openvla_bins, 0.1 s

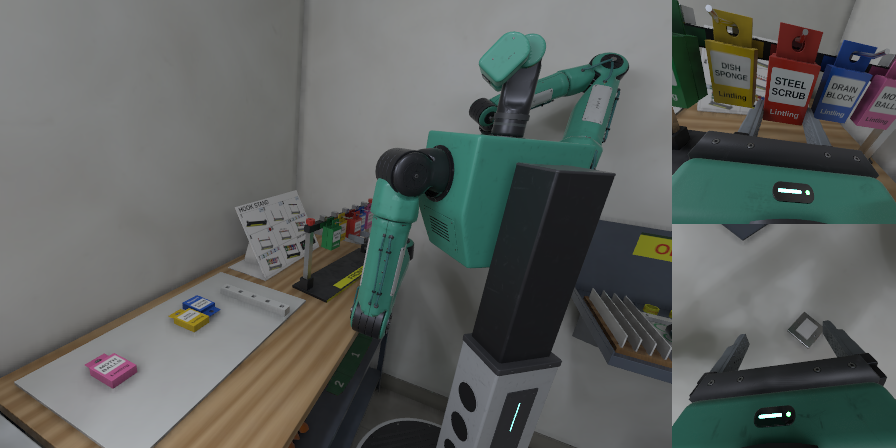R 607 -263 1140, 64 46 62, -73 62 29, 110. L 79 44 1268, -83 -24 51, 56 -22 80, 55. Base. Camera 608, 9 -95 -31

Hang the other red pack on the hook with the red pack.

128 128 128 128 128 128 255 128 128 128 128 128 128 150 128 128 128
